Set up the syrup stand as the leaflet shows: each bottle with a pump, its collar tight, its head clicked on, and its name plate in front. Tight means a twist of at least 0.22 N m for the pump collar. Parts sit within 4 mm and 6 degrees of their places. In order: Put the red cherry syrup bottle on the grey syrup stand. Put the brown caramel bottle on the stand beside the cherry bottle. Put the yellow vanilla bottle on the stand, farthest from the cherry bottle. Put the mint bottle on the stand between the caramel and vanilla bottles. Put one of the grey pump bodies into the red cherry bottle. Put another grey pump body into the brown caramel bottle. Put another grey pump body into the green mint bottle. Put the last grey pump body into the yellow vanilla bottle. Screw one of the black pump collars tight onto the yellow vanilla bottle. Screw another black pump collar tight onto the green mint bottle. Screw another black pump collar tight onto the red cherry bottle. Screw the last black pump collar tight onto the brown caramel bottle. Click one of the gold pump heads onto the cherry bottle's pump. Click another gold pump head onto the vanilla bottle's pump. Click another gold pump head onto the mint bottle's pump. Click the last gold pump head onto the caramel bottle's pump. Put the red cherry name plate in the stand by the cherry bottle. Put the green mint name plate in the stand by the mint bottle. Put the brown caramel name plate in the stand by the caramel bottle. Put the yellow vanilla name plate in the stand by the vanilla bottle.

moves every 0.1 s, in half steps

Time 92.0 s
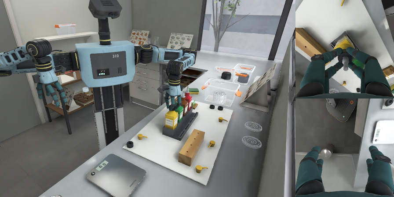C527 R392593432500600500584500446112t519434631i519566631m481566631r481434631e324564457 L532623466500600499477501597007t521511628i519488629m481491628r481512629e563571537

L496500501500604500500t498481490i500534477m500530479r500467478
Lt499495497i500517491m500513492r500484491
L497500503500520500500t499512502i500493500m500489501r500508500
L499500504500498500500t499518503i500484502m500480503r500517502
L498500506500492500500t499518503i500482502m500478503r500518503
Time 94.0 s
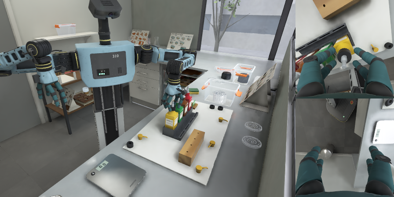C527 R392593432500600500584500446112t519434631i519566631m481566631r481434631e324564457 L532622467500600500422500437042t519529631i519470631m481471631r481529631e563572537

L499500504500368500500
L499500502500366500500
L499500502500366500500
L499500502500368500500
L499500502500368500500t500495500i500505500m500505500r500495500
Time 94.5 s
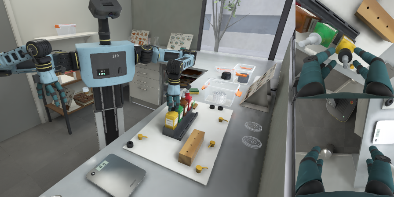C527 R392593432500600500584500446112t519434631i519566631m481566631r481434631e324564457 L532622467500600500514500401042t519529631i519470631m481471631r481529631e563573537

L499498502500368500500
L499498502500366500500i500505500
L499498502500368500500t500494498i500509498m500509498r500491498
L499500502500368500500t500499500i500501500m500501500r500499500
L499500502500368500500
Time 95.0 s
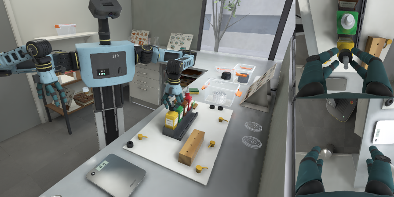C527 R392593432500600500584500446112t519434631i519566631m481566631r481434631e324564457 L532622467500600500592500461027t519522630i519478630m481479630r481521630e563574536

L499500502499366502500
L499500502499366502500
L499498502500392500500
L499498502500436500500
hold
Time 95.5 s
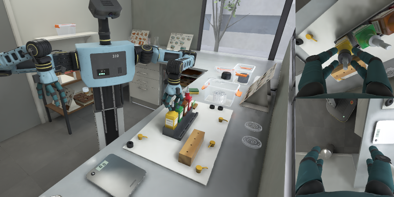C527 R392593432500600500584500446112t519434631i519566631m481566631r481434631e324564457 L532622467500600500589500546031t519524631i519476631m481476631r481523631e563574536

hold
hold
hold
L499502504500502500500t500488500i500512500m500512500r500488500
L499504502500504500500
L499504502500506500500t500492500i500512500m500511500r500489500
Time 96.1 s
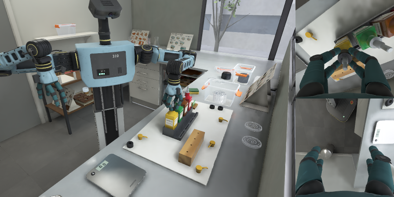C527 R392593432500600500584500446112t519434631i519566631m481566631r481434631e324564457 L532622467500600500588500548014t519515632i519484631m481483632r481517632e563574536

L499504502500506500500t500496497i500508496m500509496r500490496
L497506503500506500500t500489493i500518490m500521489r500478488
L499506504500512500500t500481489i500527483m500530481r500468480
L499504504500550500500t499480489i500530481m500533479r500465478
L499502502500592500500t499478487i500533477m500536475r500462473
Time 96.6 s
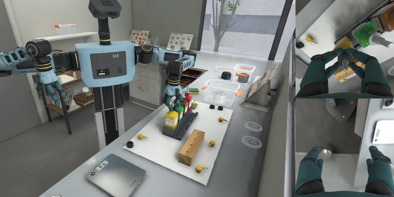C527 R392593432500600500584500446112t519434631i519566631m481566631r481434631e324564457 L532623467500600500596500530006t520511628i519489629m481487629r481514630e563575537

L499502502500620500500i500533477m500536475r500462473
L499502502500632500500t499479488m500536474r500462472
L499502504501634498500t499479488i500533476r500462473
L497502503501634498500
L497500503501632498500
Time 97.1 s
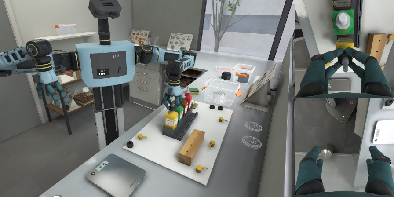C527 R392593432500600500584500446112t519434631i519566631m481566631r481434631e324564457 L532623467500600499576499435003t520509627i519490628m481487629r481514630e563575537

L499502502501632498500
L499502502501634498500e502494501
L499502502501634498500
L499502502501634498500
L499502502501634498500
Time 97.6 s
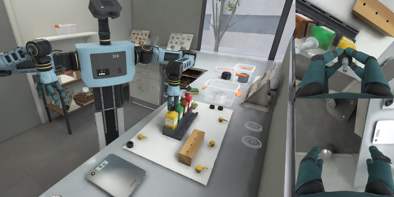C527 R392593432500600500584500446112t519434631i519566631m481566631r481434631e324564457 L532624467500600500482500402002t520508627i519490628m481487629r481514630e563574537

L499502502501634498500
L497502503501632498500
L497502503500632500500
L497502503500634500500
L499502502498634499500
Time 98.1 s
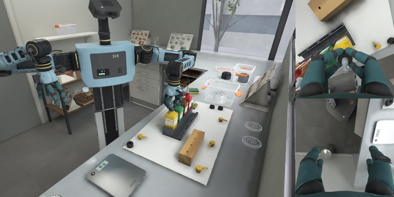C527 R392593432500600500584500446112t519434631i519566631m481566631r481434631e324564457 L532624467500600500406500465002t520508627i519490628m481487629r481514630e563574537

L499502502498634499500
L499502502498634499500
L499502502500634500500
L499502502500632500500e501494498
L499502502500632500500
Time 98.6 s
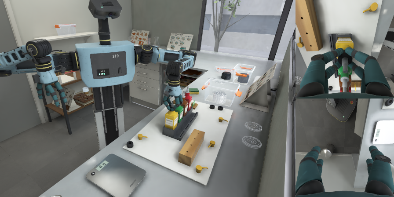C527 R392593432500600500584500446112t519434631i519566631m481566631r481434631e324564457 L532624466500600500416500555002t520508627i519490628m481487629r481514630e563574536

L499502504498634499500
L499502504498634499500
L499502504500634500500
L501502504500624500500t498482489i500532477m500535475r500463473
L501502504499584502500t498490495i500522487m500525485r500472484
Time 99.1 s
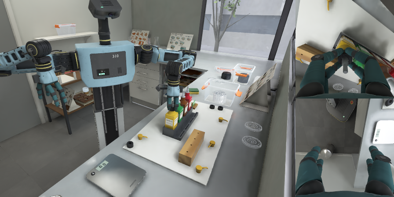C527 R392593432500600500584500446112t519434631i519566631m481566631r481434631e324564457 L532624466501600499511500599002t520508627i519490628m481487629r481514630e563574536

L499502504499538502500t498507502i500500499m500503498r500495497
L499502504501506502500t498519504i500484503m500486502r500512501
L499502504501494502500t499521504i500481503m500484502r500515501
L499502504500490500500t499519503i500480503m500483502r500517502
L499500502500484500500t500507501i500489501m500488501r500510501
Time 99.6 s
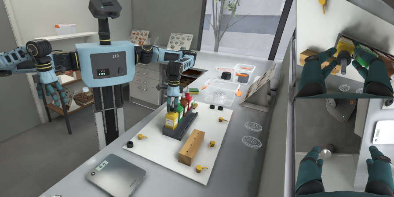C527 R392593432500600500584500446112t519434631i519566631m481566631r481434631e324564457 L532624467500600500517500599039t519529631i519473631m481473631r481527631e563574537

L499498502500448500500t500501500i500497500m500496500r500503500
L499498502499408502500t500498500i500501500m500501500r500499500
L499500502500380500500i500502500
L499500502500370500500
L499500502498366499500
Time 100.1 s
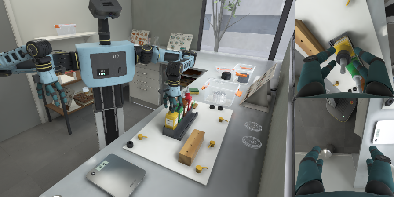C527 R392593432500600500584500446112t519434631i519566631m481566631r481434631e324564457 L532624467500600500443500582043t519530632i519471631m481470631r481529631e563575536

L499498502498366499500e501494502
L499498502498366499500
L499498502499368502500
L499500502499368502500
L499500502500368500500
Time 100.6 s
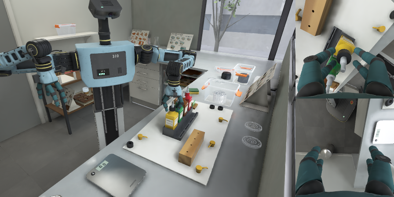C527 R392593432500600500584500446112t519434631i519566631m481566631r481434631e324564457 L532624467500600500400500503042t519530632i519471631m481471631r481529631e563574537

L499500502500366500500
L499498502500366500500
L499498502500366500500
L499500502500368500500t500495500i500505500m500505500r500495500
L499500502500368500500t500491497i500512497m500512497r500488497
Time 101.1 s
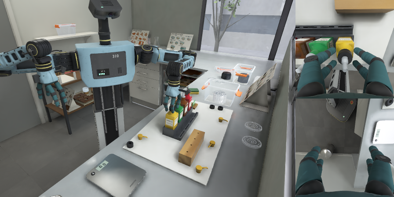C527 R392593432500600500584500446112t519434631i519566631m481566631r481434631e324564457 L532624467500600500447500415041t519529632i519471631m481471631r481529631e563575537

L499500504500368500500t500495500i500505500m500505500r500495500
L499498502500366500500t500490497i500514496m500514496r500486496e501496498
L499498502500366500500t500501501i500498501m500498501r500502501
L499498502500366500500
L499500504500368500500t500505502r500507502
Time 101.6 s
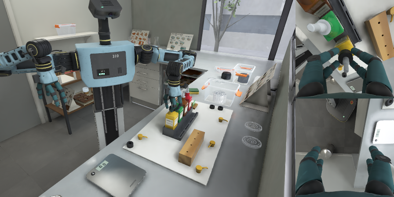C527 R392593432500600500584500446112t519434631i519566631m481566631r481434631e324564457 L532624467500600500555500416028t519523631i519478630m481478631r481522631e563574537

L499500502500368500500t500502501r500504501
L499500502500374500500t500501500
L499500502500412500500
hold
hold
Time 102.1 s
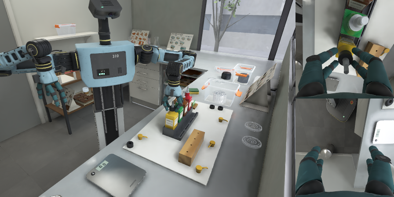C527 R392593432500600500584500446112t519434631i519566631m481566631r481434631e324564457 L532624467500600500595500470031t519524631i519477631m481476631r481524631e563575537

hold
hold
L499498502t500494500i500506500m500506500r500494500
L499498502498504499500t500488500i500512500m500512500r500488500
Lt500488500m500512500r500488500
L499498502500506500500t500493497i500510496m500511496r500489496
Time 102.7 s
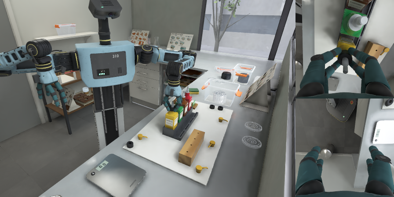C527 R392593432500600500584500446112t519434631i519566631m481566631r481434631e324564457 L532624467500600499595499469014t519515632i519485631m481484632r481517632e563575537

L499498502500506500500t500487493i500521489m500523488r500477488
L498498501500512500500t500485491i500525485m500527484r500472484
L498496501500540500500t500485492m500527484r500472484
L497496503500574500500i500524486r500472484
L499496504500596500500t499486493i500524486m500526485
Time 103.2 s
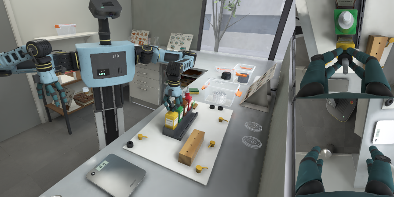C527 R392593432500600500584500446112t519434631i519566631m481566631r481434631e324564457 L532624466500600500586500448007t520512628i519488629m481487629r481515630e563575537

L499496504500604500500t499484492i500528483m500530482r500469481
L499496502501606498500t499481489i500531479m500533478r500465477
L499498502501608498500t499479487i500534475m500536474r500462473
L499498502501608498500e501492496
L499498504500606500500
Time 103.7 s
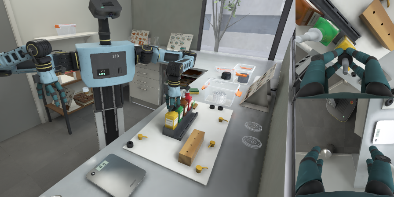C527 R392593432500600500584500446112t519434631i519566631m481566631r481434631e324564457 L532625466500600500512500401005t520510627i519489628m481488629r481514630e563575537

L499496504500606500500t498480489
L499496504500604500500t498481489
L499496502498592499500
L498496501498576499500
L498496501498564499500
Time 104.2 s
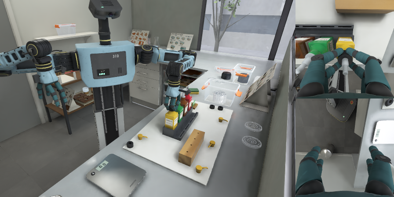C527 R392593432500600500584500446112t519434631i519566631m481566631r481434631e324564457 L532625467500600500444499417004t520510627i519489628m481488629r481514630e563574537

L498496501501560498500t498483491i500531480m500533478r500465477
L499496502501560498500t499488494i500524486m500526485r500472484
L499496502500560500500t499488495i500523487m500525486r500473485
L499496502500560500500
L499496504500560500500r500472484
